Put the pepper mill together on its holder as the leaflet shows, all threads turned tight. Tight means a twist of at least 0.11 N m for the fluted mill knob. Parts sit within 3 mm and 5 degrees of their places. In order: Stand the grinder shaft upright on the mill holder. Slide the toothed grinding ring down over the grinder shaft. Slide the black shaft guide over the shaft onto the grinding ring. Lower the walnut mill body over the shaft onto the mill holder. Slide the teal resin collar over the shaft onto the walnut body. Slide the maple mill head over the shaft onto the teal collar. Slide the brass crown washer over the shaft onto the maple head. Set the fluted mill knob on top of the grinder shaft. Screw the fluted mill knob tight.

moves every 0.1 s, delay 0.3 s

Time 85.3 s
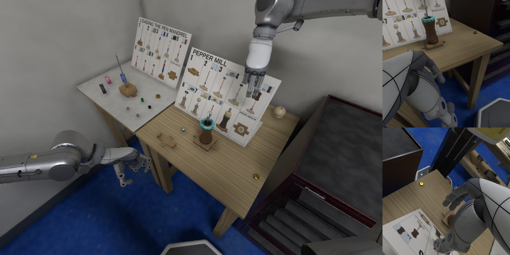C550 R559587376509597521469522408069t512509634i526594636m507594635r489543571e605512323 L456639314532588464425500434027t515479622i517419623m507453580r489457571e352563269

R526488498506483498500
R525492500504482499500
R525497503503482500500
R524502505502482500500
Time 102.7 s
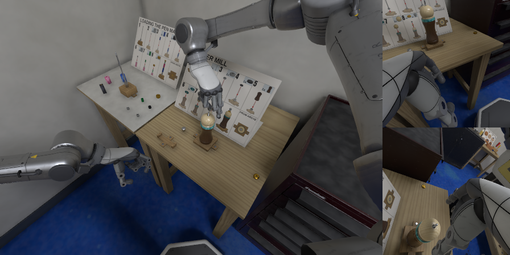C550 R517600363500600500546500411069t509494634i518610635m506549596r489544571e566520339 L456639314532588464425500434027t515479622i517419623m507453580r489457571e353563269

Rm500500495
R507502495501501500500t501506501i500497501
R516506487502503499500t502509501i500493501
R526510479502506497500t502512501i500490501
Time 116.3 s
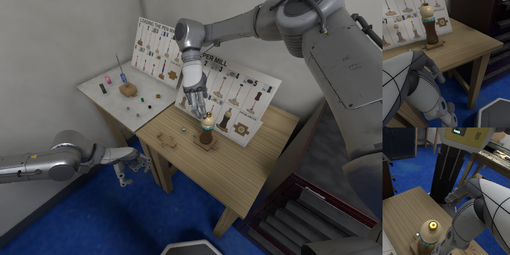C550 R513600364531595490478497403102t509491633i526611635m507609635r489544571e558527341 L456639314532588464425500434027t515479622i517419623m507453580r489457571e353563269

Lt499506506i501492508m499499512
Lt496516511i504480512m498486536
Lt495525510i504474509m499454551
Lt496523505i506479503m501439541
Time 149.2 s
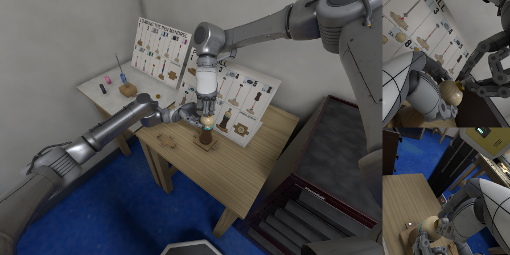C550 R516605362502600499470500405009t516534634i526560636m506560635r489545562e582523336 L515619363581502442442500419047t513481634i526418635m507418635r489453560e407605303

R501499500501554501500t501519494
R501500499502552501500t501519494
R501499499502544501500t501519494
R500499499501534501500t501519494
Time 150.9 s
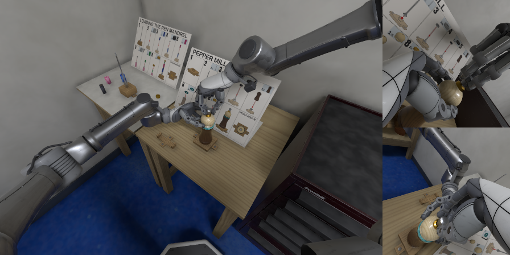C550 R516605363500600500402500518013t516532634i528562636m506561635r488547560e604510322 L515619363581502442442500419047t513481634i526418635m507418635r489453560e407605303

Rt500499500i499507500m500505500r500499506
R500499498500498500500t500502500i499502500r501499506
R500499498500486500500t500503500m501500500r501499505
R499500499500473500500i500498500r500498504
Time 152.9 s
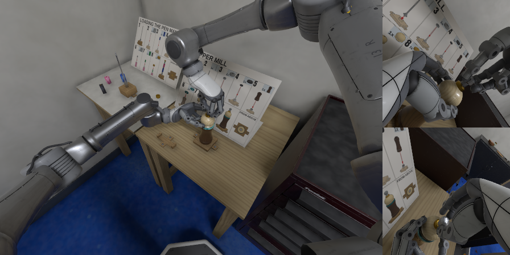C550 R517605362499600499590501456022t515531634i526570635m507570635r489543571e560516338 L516619363581502442442500419047t513481634i526418635m507418635r489453560e407605303

R500498499501455499500
R500498500501465500500t500502500i500499500m500498500
R501498500501481500500t501505500i500496500m500495500
hold
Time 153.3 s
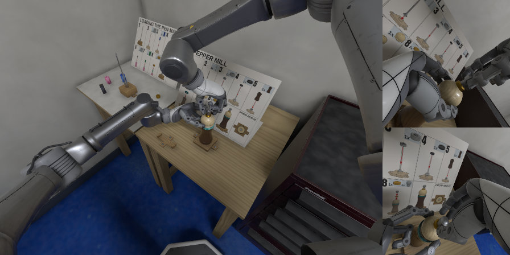C550 R517606362500600499595500531022t515531634i526570635m507570635r489543571e560507335 L516619363581502442442500419047t513481634i526418635m507418635r489453560e407605303

Rt500499500i500495500m500495500
R500499499500502500500t500499500i500495500m500495500
R500499499500503500500i500495500m500495500
R500500498500505500500i500495500m500495500
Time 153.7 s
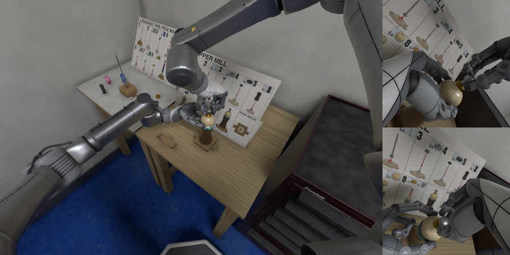C550 R517605362500600500589500546015t516533635i526566635m507565635r489543571e562505334 L516619363581502442442500419047t513481634i526418635m507418635r489453560e407605303

R500500498500515500500i500495500m499500500
R500500498500527500500t501506499i499498500m499498499 Lt505478495i499510498m499512497
R500500499500540500500t502515496i498496498m499495497r500500498e489517507
R500500499500549500500t502521493i498493496m500491495r500500497
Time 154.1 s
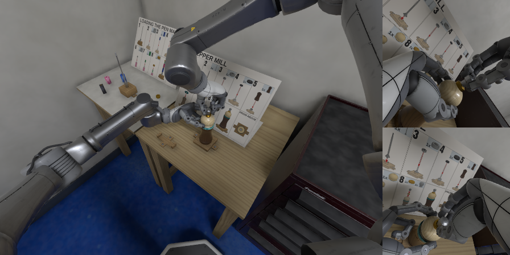C550 R517605362500600500594500535013t515531635i526561636m507561636r489543571e561507335 L515619363581502442442500419047t513481634i526418635m507418635r489453560e407605303

R500500498500553500500t502521493i498491496m500490495r500500497
R500499498500554500500t502520494i498489496r500500497
R500499499500553500500t501520493m499489495r500500497e509523506
R500499499500553501500t501520493r500500497
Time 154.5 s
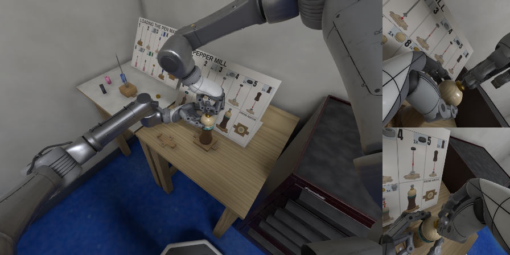C550 R517606362500600500594500466010t516535634i526561635m507561635r489543569e559515338 L516619363581502442442500419047t513481634i526418635m506418635r489453560e408605303

R500499499500553501500t501520493r500500497
R501500499500553501500t501520494r500501497e529513500
R501499499500554501500t501520494r500501497
R500499499500554501500t501520494r500501497
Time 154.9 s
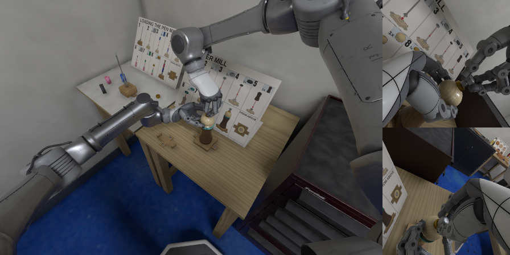C550 R517605362501600500540500408010t516535634i526561635m507560635r489543565e566523339 L515619363581502442442500419047t513481634i526418635m506418635r489453560e407605303

R500500500501554501500t501520493r500501498
R501499500501554501500t501520493m499490496e545498487
R501499499501554502500t501520493r500502499
R501499499501553502500t501520494
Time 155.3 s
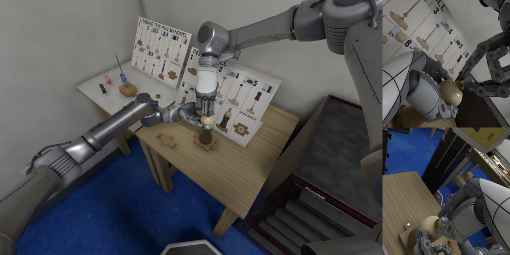C550 R516605362501600500460501408010t516535634i526561635m507560635r489545561e583524336 L515618363581502442442500419047t513481634i526418635m506418635r489453560e407605303

R501499500501553501500t501520493e536486479
R500499500501553501500t501520493
R500499499501545501500t501520493
R500499499501534501500t501520493
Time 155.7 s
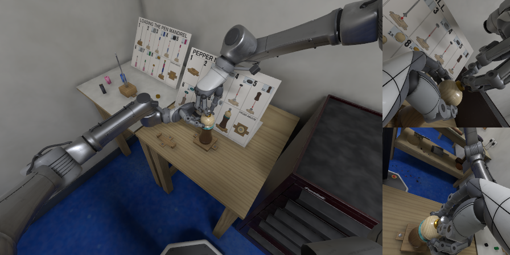C550 R516605363502600499406501466009t516535634i526561636m506560635r489547560e600519328 L515619363581502442442500419047t513481634i526418635m506417635r489453560e407605303

R500499499501519501500t500519493
Rt500519493
Rt500519493
Rt500519494
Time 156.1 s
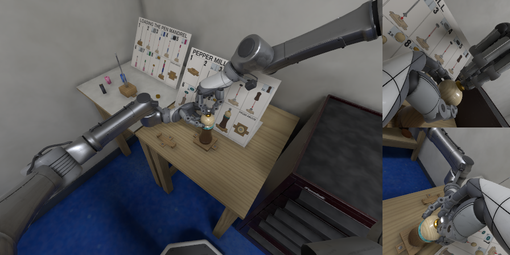C550 R516605363500600499402500517009t516535634i526561636m506560635r489547560e604510323 L515619364581502442442500419047t514481634i526418635m506417635r489453560e407605304

R499499498501500500500t500519494
Rt500519494
R500499499t500510497i499495498m500495498
Rt500501500i500501500m500500501
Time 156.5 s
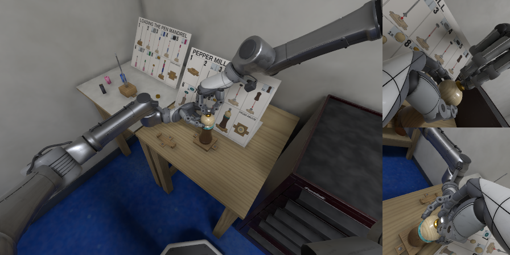C550 R516605363500600500402500518009t516535634i526561635m506560635r489547560e604510322 L515619363581502442442500419047t513481634i526418635m506417635r489453560e407605303

Rt500499500m500501500
Ri500501500
Ri500501500m500501499
Rt500499500m500501500
Rt499496500i500505500m500505500
Rt499495499i500508499m500510499r500498505
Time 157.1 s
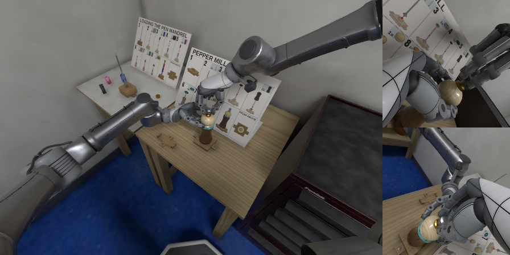C550 R517605363500600500402500518014t516533634i527563636m506562636r489547560e604510322 L515619363581502442442500419047t513481634i526418635m506417635r489453560e407605303

Rt500497500i499507500m500508500r500497507
Rt500501500i499503500m501504500r500497507
R499499499500493500500r500499506
R499499498500480500500t500503500i500499500
R499500498500466500500r500500503
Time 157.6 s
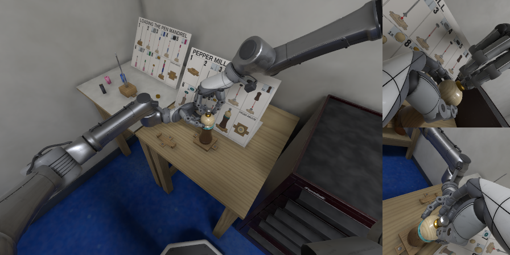C550 R517605363500600500402500518026t515528634i526571635m506570635r489544566e604510322 L515619363581502442442500419047t513481634i526418635m506417635r489453560e407605303

R499500499500454500500
R499499499500447500500e468523524
R499499498499446499500
R498499497499446499500 Lt504479496i498511498m500513496
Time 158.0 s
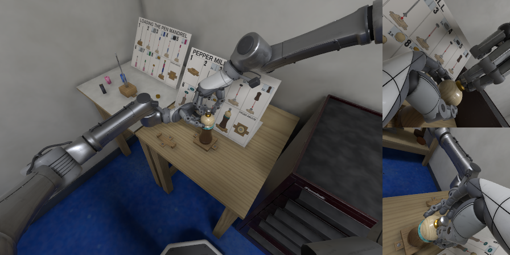C550 R516605363500600501402500480022t515531634i526570636m507570635r489543571e602519327 L515619364581502442442500419047t513481634i526418635m506417635r489453560e407605303

R498499497500445499500
R499499498500445499500e447504516
R500499498500445498500
R500499497500445498500
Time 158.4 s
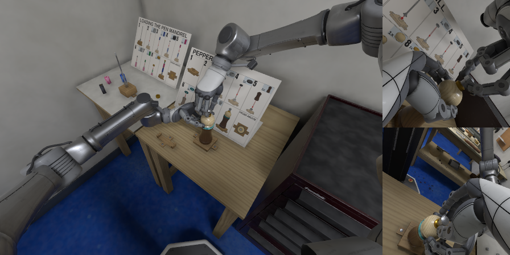C550 R517605362499600500448500415022t515532634i526570636m507570635r489543571e585525336 L515619363581502442442500419047t513481634i526418635m507418635r489453560e407605303

R500498498500446498500
R500498498501446498500
R500498499501446499500e470486499
R500499499500445499500
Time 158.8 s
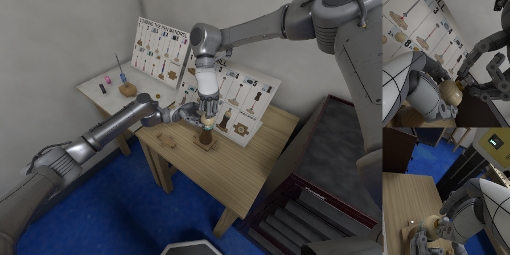C550 R517605362498600500529500404022t515532634i526570636m507570635r489543571e568523339 L516619363581502442442500419047t513481634i525418635m507418635r489453560e407605303

R501499499501445498500
R501498499501446499500e491477493
R500498499501445499500
R500498499501450499500
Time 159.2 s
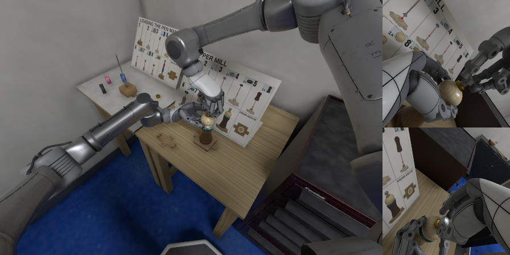C550 R517606362499600499590501456022t515532634i526570636m507570635r489543571e560516338 L516619363581502442442500419047t513481634i525418635m507418635r489453560e407605303

R501498499501460500500
R501499499500473500500t500503500i500496500m500496500
Rt500502500i500495500m500495500
Rt500499500i500494500m500495500
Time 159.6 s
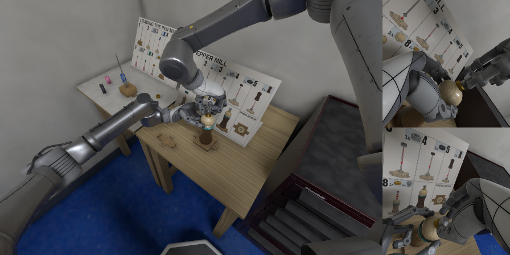C550 R517605362500600500595500531022t515531634i526570636m507570635r489543571e562507335 L516619363581502442442500419047t513481634i525418635m507418635r489453560e407605303

R500499499501501500500i500494500m500495500
R500499499501502500500t500499500i500494500m500495500
R501499499500503500500i500494500m500495500
R501499498500509500500m500494500
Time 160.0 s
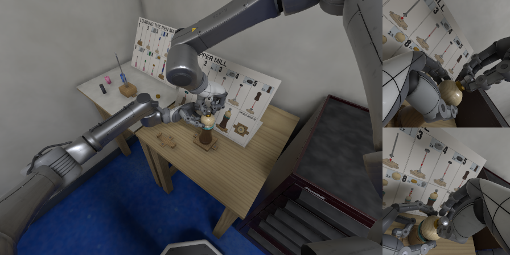C550 R517605362500600500589500546017t515532634i526565636m507565635r489543571e562506334 L516619363581502442442500419047t513481634i525418635m507418635r489453560e407605303

R500499498500521500500i499499500m500494500
R499500499500534500500t501505499i499496499m500498499
R499500499500545500500t501513497i498493498m499496497r500500498e489521508
R499500498500552500500t502520494i498489496m499493495r500500497
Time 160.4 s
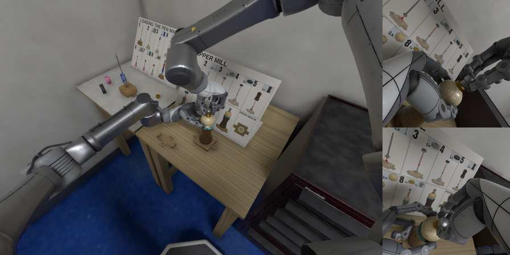C550 R517605362500600500593500536013t515530634i526560636m507560636r489543571e561508335 L515619363581502442442500419047t513481634i525418635m507418635r489453560e407605303

R500500498500554500500t502522493i497488495m499491495r500500497
R500500499500554501500t502521493i497487494m499490495r500500497e505523507
R500500499500553501500t502521494i497487495r500500497
R500499499500554501500t502520494r500500497
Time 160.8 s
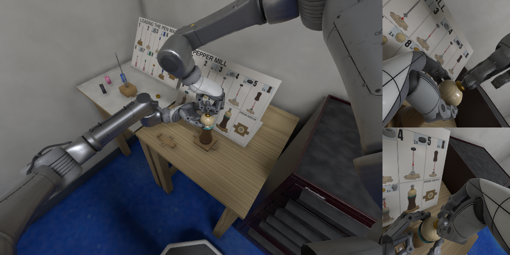C550 R517605362500600500594500467010t516533634i526559636m507559635r489543569e559517338 L515619363581502442442500419047t513481634i525418635m507418635r489453560e407605303

R501499499500554501500t502520494m500491496r500500497
R501500500500554501500t501520494r500501497
R500500500500554501500t501520494r500501497e536508496
R501500500500554501500t501520494r500501497
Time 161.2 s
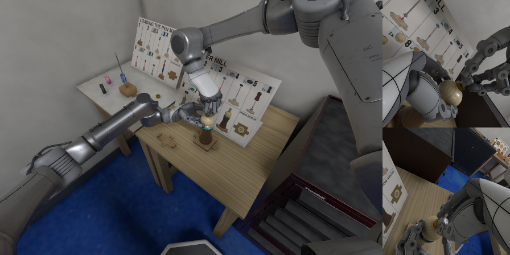C550 R517605362501600500540500408009t516533634i527559636m506558635r489543565e568524339 L515619363581502442442500419047t513481634i525418635m507418635r489453560e407605303

R501500500501554501500t501520494r500501498
R501500500501554501500t501520494 Lt503478496i499511499
R501500500500554502500t501520494i495486495r500502499e543493482 Lt503478496
R501500500501554502500t501520494 Lt503478496
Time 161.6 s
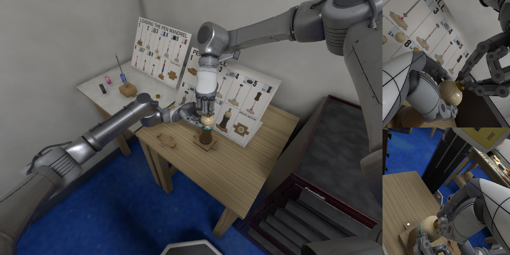C550 R516605362501600500460500408009t516534634i528559636m507558635r489545562e585524336 L516619363581502442442500419047t513481634i525418635m507418635r489453560e407605303

R501500500501554501500t502520493m499492496 Lt502478496
R501500499501549501500t502520493i496486494 Lt502478496
R501500499501540501500t502521493 Lt502479496
R501500499501527501500t501520493 Lt502478496
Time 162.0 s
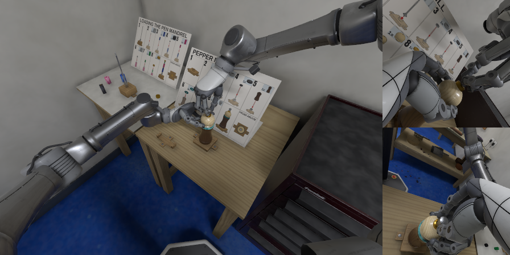C550 R516605363501600500406501466009t516533634i527559637m507558635r489547560e602518327 L515619363581502442442500419047t513481634i526418636m507418635r489453560e407605303

R500499499501512501500t501520493 Lt502478496
Rt501520493 Lt502478496
Rt501517495i496488495m499494497 Lt502478496
Rt501514496i497489496m499495498 Lt502478496
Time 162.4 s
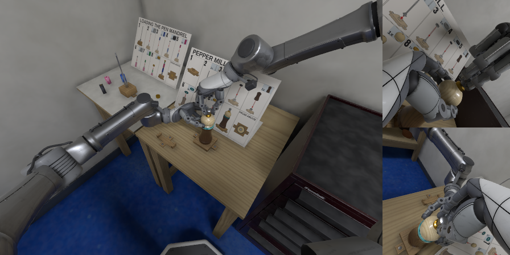C550 R516605363500600499401500517009t516533634i527559636m507558635r489547560e605511323 L515619364581502442442500419047t513481634i526418636m507418635r489453560e407605304

Rt501514496 Lt502478496
Rt501514496m500495498 Lt502478496
R499499498t500514496 Lt502478496
Rt500515496 Lt502478496
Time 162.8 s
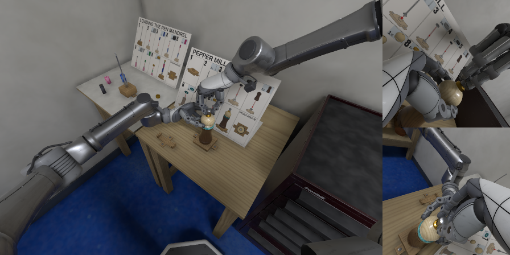C550 R516605363500600500402500518009t516533634i527559636m506558635r489547560e605511322 L515619363581502442442500419047t513481634i526418636m507418635r489453560e407605303

Rt500515496 Lt502478496
R499499499t500515496 Lt502478496
Rt500515496 Lt502478496
Rt500511497i497492497m500497498 Lt502478496
Rt500504499i499497499m500499499 Lt502478496
Rt500499500i500501500m500501500 Lt502478496
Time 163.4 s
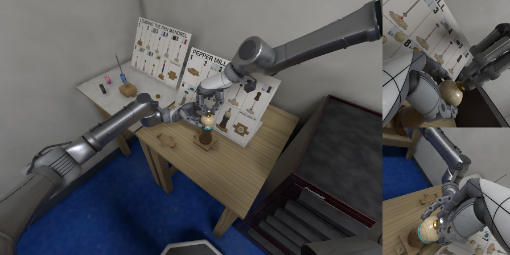C550 R516605363500600500402500517010t516533634i527559636m507558635r489547560e605511323 L515619363581502442442500419047t513481634i526418636m507418635r489453560e407605303

Lt502478496
Rt500499500i500501500m500501500 Lt502478496
Rt500499500m500501500 Lt502478496
Rt500497500i500503500m500503500 Lt502478496
Rt499495500i499509500m500509500r500499503 Lt502478496
Rt499496500i499510499m500512500r500499506 Lt502478496
Rt500499500i499507499m500508500r500499506 Lt502478496
Rt500502500i499502499m500502500r500499506 Lt502478496m500512497
